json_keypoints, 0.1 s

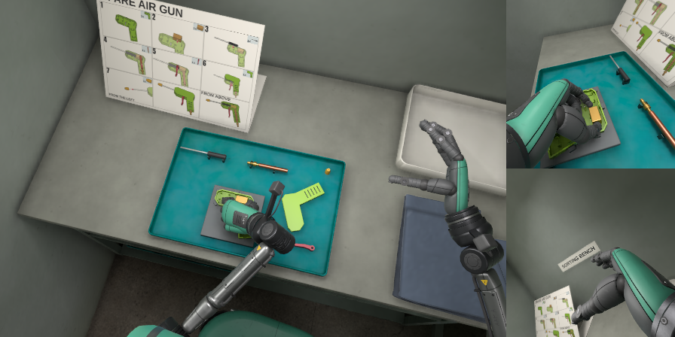R 558 -99 361, 26 96 -11, 90 -20 38, 96, tips 15 -12 123, 21 106 124, 4 106 125, -13 107 122, -28 104 102. L 451 213 41, 50 8 -86, 16 -99 -1, 19, tips 15 -24 123, 15 -72 125, 6 -45 63, -10 -42 56, -22 -42 51. Camera 159 75 1087, 35 12 -93, 33 -94 0
{"right": {"points": [526.4, -214.4, 373.6, 505.3, -87.6, 338.4, 609.8, -110.9, 383.1], "thumb": [15.0, -12.0, 123.1], "index": [21.1, 105.6, 124.2], "middle": [4.0, 106.3, 125.3], "ring": [-12.5, 106.7, 121.6], "little": [-28.1, 104.4, 102.2]}, "left": {"points": [390.8, 203.0, 144.2, 453.9, 193.8, 40.6, 447.8, 232.6, 40.9], "thumb": [15.4, -23.9, 123.4], "index": [14.5, -71.9, 124.9], "middle": [6.4, -44.7, 62.7], "ring": [-9.7, -41.6, 56.2], "little": [-22.0, -41.8, 50.7]}}

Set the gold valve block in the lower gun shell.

{"right": {"points": [526.7, -214.7, 373.7, 505.6, -87.9, 338.6, 610.2, -111.1, 383.2]}, "left": {"points": [391.3, 202.0, 144.9, 454.8, 189.8, 41.3, 447.8, 234.6, 41.6], "thumb": [14.4, -18.3, 123.5], "index": [14.6, -72.0, 124.7], "ring": [-9.9, -42.1, 56.0], "little": [-21.6, -41.8, 50.6]}}
